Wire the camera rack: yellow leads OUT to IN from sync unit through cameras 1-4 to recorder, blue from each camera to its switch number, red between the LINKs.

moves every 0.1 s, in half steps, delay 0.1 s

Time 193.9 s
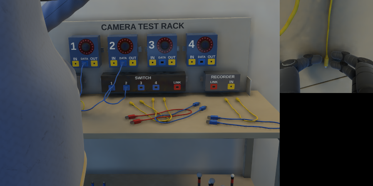C517 R385621596488599503455497411023t500477659i515522660m485522660e472480534

R499496498
hold
hold
hold
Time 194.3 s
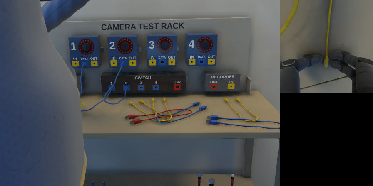C517 R385621596488599503455497411023t500477659i515522660m485522660e472481534

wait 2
R497496499t500504500i500497500m500496500
R497494499t500506500i500495500m500495500
Rm500495500
Rt500504500i500495500m500495500
Ri500495500m500495500
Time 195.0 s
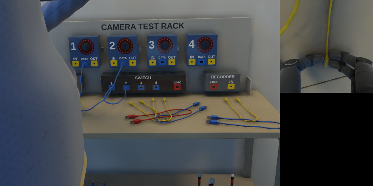C517 R384620596488599503455497411014t500482659i515518660m485518660e472480534

Rt500503500i500495500m500495500
Rt500503500i500495500m500495500
Rt500504500i500495500m500495500
Rt500499499i500495500m500500499
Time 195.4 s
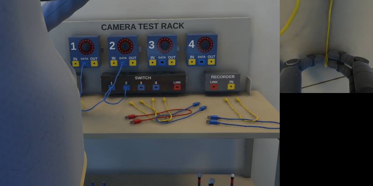C517 R384620596488599503455497411006t500485659i515513660m485513661e472480534

R499498498t500498499i500495500m500500499
Rt500507496i500495497m500493496
Rt500507497i500498498m500494498
Rt500506498m500495498
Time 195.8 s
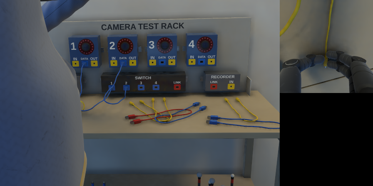C517 R384620596488599503455497411004t500484658i515508660m485512660e472480534

hold
R499494498t500506497i500497498m500493497
R501474497
R504446499500502500500t500507496i500496497
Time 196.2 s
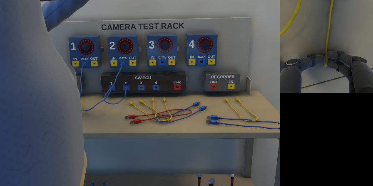C517 R385620596488599503455497411004t500485659i515510660m485513661e472480534

R508412499503518497500m500492496
R510390498507536495500t500508496i500495497e522438496
R509380496510552492500m500491496e512432493
R512378497511562489500t500509495m500491495e493436492
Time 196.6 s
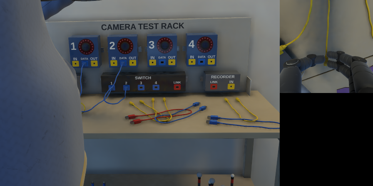C517 R387604597490599507443500418004t500485659i515510660m485513661e477470533

R516380498511568485500i500494496
R528388500511570483500m500490495
R553408505508570482500t500510494e461442487
R581430509503570481500e462438485
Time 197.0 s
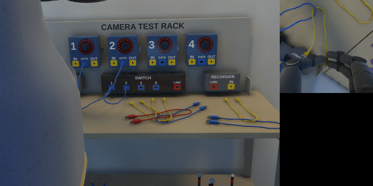C517 R391579597504598517412512454004t500485659i515510660m485513661e477455531

R601460510502564482500t500511493i500493495m500489494e471448486
R606488514500554485500e487482494
R594520526500536489500e500518504
R568544538500516494500t500512493i500491495m500488494
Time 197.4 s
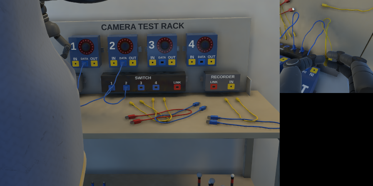C517 R412570599523596513403523498004t500485659i515510660m485513661e474444528

R536544548
R510528552501502497500t500513492i500491494m500487493
R498510544
R497500531
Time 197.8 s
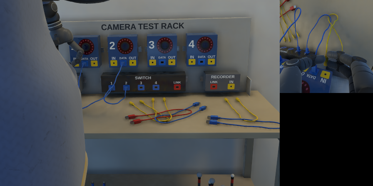C517 R422578610526596510404526505004t500485659i515510660m485513661e472452530

R499496513t500514491i500490493m500486492
R501498502
Rt500515490i500489492m500485491
hold
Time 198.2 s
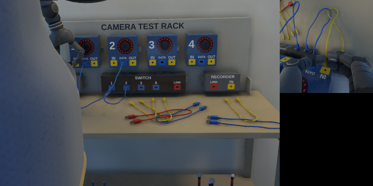C517 R422579614527596511404526506004t500485659i515510660m485513661e469454531

hold
Rt500516489i500488492m500484491
hold
Rt500518488i500487491m500483490
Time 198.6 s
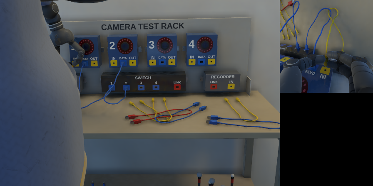C517 R422579614527596511404526505004t500485659i515510660m485513661e469454531

R497496497
hold
Rt500519487i500485491m500481489
hold
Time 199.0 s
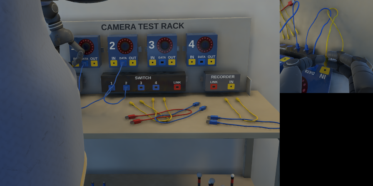C517 R421579614527596511404526505003t500486659i515510660m485513661e469454531

hold
R500496504500498500500
R502498510
R501498513
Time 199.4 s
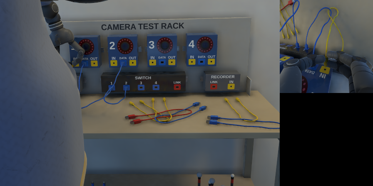C517 R422579615526596511404526505003t500486659i515509661m485513661e469454531

R501498513
R500496511
R498496507
R498496505
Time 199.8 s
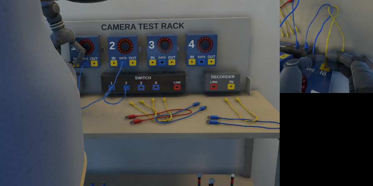C517 R422579618526596511404526505003t500486659i515509661m485513661e467456531

R500496504
R498496507
R499498509
hold
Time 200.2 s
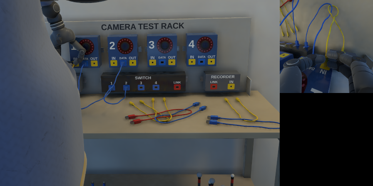C517 R422579619526596511404526505003t500485659i515509661m485513661e466457531

hold
R499498509
R500498511
R500498511
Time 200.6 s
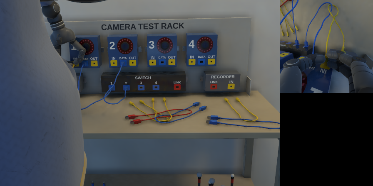C517 R422579620526596511404526505003t500486659i515509661m485513661e465457531

R500498511
R500498515
R500498515
R500498515
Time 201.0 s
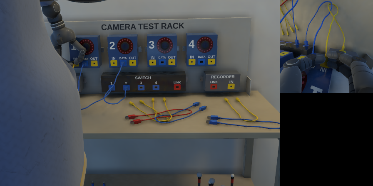C517 R422579620527596511404526505003t500485659i515509661m485513661e464458531

hold
hold
R500498500
R499498492
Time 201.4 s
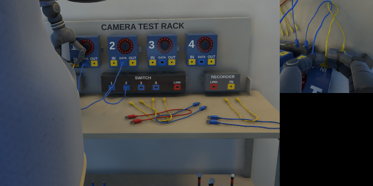C517 R422579621526596511404526505003t500485660i515509661m485512661e463459531

R498498490e499494498
Re496502500
hold
hold
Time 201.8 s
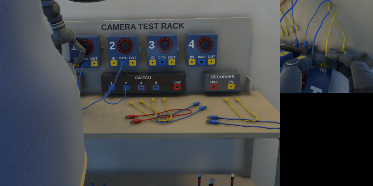C517 R422579620526596511404526505003t500485660i515509661m485512661e465456531

R499496496500500500500
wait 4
R499496496
hold
hold
hold
Rt500512493i500491495m500489495
Rt500501500i500499500m500499500
Rt500499500i500501500m500501500
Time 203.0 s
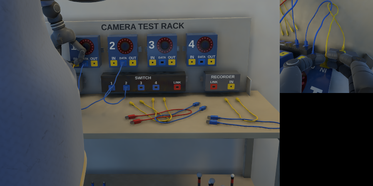C517 R422579620526596511404526505003t500485660i515509661m485512662e465457531

Rt500497500i500503500m500503500
Rt500495500i500504500m500504500
Rt500493499i500509499m500507499
Rt500492499i500512499m500509499
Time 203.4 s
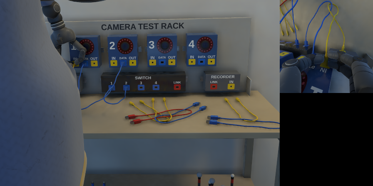C517 R422579620526596511404526505010t500481660i515513661m485516662e465456531

hold
hold
Rt500499500i500502500
hold
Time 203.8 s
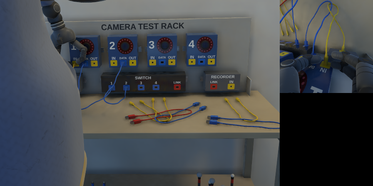C517 R422579620526596511404526505027t500475659i515523660m485524661e465457531

Rm500500499
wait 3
R492474484t500502499i500499500m500499500
R486454465t500504498i500497499m500498499
R488452425t500502500i500499500m500499500
R501470392498500501500t500503499i500497499m500498499e564456492
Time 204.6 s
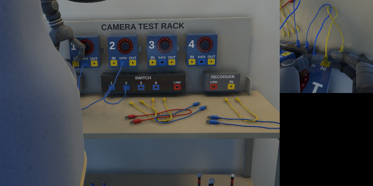C517 R421574617526596512403526505024t500476658i515522660m485523660e467452530

R542480400497500503500t500499501i500500501m500500501e597460490
R584488424498500505500e626474487
R616494457497500510500e640488484
R628498482498502511500i500501500e639496478
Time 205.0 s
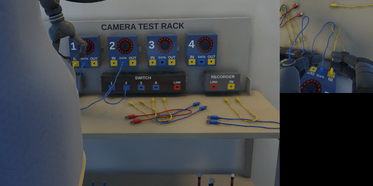C517 R429570598524596512403524504022t500477658i515521660m485522660e489442527

R631498494498502511500e639502471
R629498495499500513500e637508466
R630496497499500513500e636508458
R630498497499500515500e632514453
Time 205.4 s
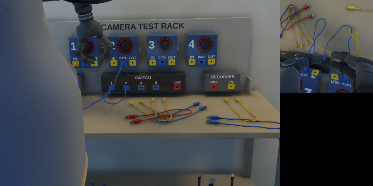C517 R456570596516598512401515504023t500477659i515522660m485522660e520441521

R629498495499500515500e626520449
R630500497499502515500e619522443
R630502498501502514500e610526442
R625510501501500513500e599530444
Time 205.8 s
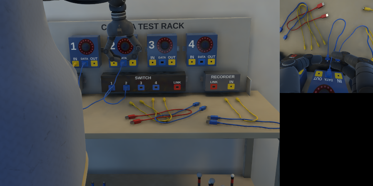C517 R485570596505599511400504505023t500477659i515522660m485522660e547443509

R609536509501500513500e576546459
R588570522501500513500e548562481
R553598531501500513500e519574505
R523612536502502510500e498580522
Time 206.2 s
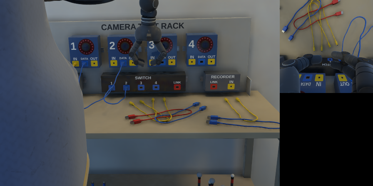C517 R508578598494599512400494505023t500477659i515522660m485522660e564451500

R506614536503502507500e484580530
R500604532503500507500
R499580524e486572520
R498552516e491562514
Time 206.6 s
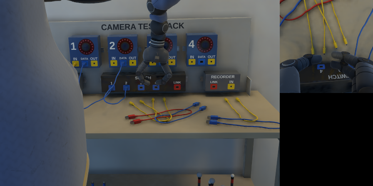C517 R512602606488599511401487505023t500477659i515522660m485522660e562467505

R496526506e495544509
hold
hold
hold
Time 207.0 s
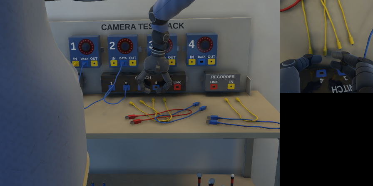C517 R512610609487598512401486505023t500477659i515522660m485522660e561474506

R497498499
hold
R499498496
R497500493
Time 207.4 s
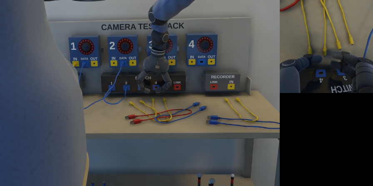C517 R512610609487598512401486505023t500477659i515522660m485522660e561475507

R496502491
R497504488
R498504490
R498504490501500497500
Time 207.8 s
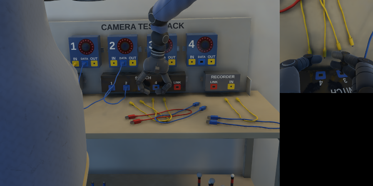C517 R512611607487598512401486505023t500477659i515522660m485522660e562475506

R498502490
R498502490499498498500
R498504490
R496504491
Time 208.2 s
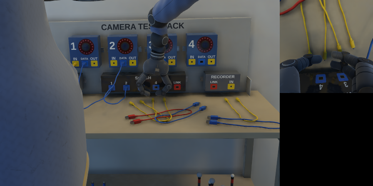C517 R512613606488598513401487505023t500477659i515522660m485522660e563476506

R498504490
R498502490501500497500
R498502490
R498502490
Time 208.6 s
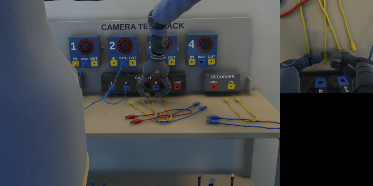C517 R511615604489599512401488504023t500477659i515522660m485522660e563476505

R497504488
R497504488
R498504490499498498500
R498504490
